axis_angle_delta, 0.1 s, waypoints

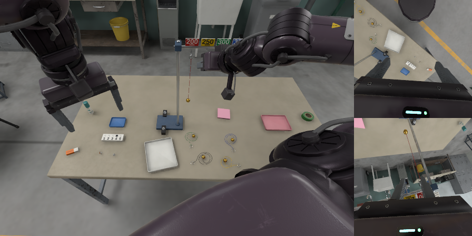R 467 -391 483, 78 -14 -61, 33 92 20, 36. L 443 -20 497, 0 0 -100, 0 100 0, 110. Camera 117 -44 818, 51 -34 -79, -55 -84 0

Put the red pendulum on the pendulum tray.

right position: 1.2 0.4 0.4; rotation: 0.14 -0.74 -0.66 5.0
left position: 0.0 0.0 0.0; rotation: -0.88 -0.46 0.14 0.1
